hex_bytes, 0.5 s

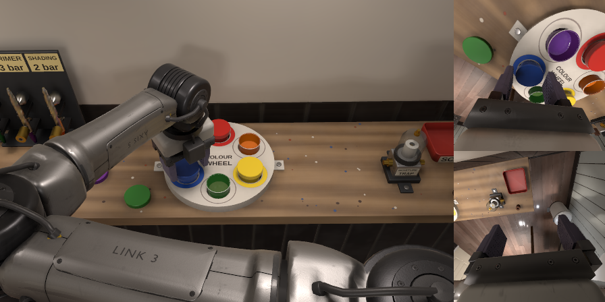R 496 327 545, 0 100 0, 100 0 4, 94. L -84 584 491, -4 100 5, 84 0 55, 54. Base. Camera 637, -1 75 66, 100 1 0

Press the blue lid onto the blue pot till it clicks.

8008008008008008000008027FA7B17EB782801A7C800800800
